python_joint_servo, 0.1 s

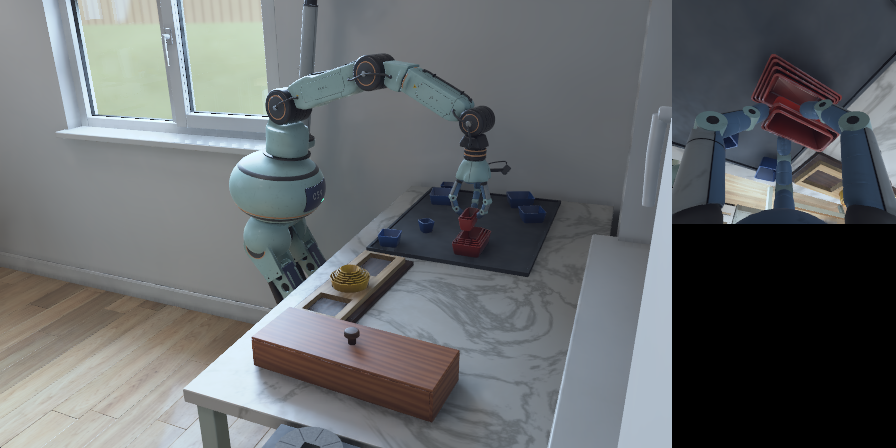R joints 14 57 50 1 66 77, 638 -170 112, -1 -1 -100, -2 -100 1, 40, tips 0 -27 146, 25 14 146, -24 14 146. Torso joints 282. Base. Camera 993 -1750 700, -41 84 -36, 90 43 -4
arm.servo_j([0.249, 1.003, 0.869, 0.021, 1.152, 1.336])
arm.gripper.move(0.040)
arm.move_thumb(0.000, -0.027, 0.146)
arm.move_index(0.025, 0.014, 0.146)
arm.move_middle(-0.024, 0.014, 0.146)
torso.move(0.282)
base.move(0.000, 0.000, 0.000)

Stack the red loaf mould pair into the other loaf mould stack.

arm.servo_j([0.251, 1.036, 0.814, 0.027, 1.168, 1.336])
arm.gripper.move(0.025)
arm.move_thumb(0.000, -0.020, 0.143)
arm.move_index(0.012, 0.009, 0.141)
arm.move_middle(-0.012, 0.010, 0.141)
